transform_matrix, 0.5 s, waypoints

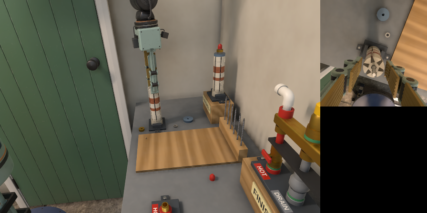R 715 255 206, 0 -1 -100, 20 -98 1, 55. Base. Camera 737 -580 534, 0 89 -46, 100 -5 -9
matrix: 0.980 0.197 -0.001 0.715 0.197 -0.980 -0.008 0.255 -0.003 0.008 -1.000 0.206; gripper: 0.055
base: 0.000 0.000 0.000

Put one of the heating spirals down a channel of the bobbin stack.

matrix: 0.980 0.197 -0.002 0.721 0.197 -0.980 -0.009 0.256 -0.004 0.009 -1.000 0.222; gripper: 0.064
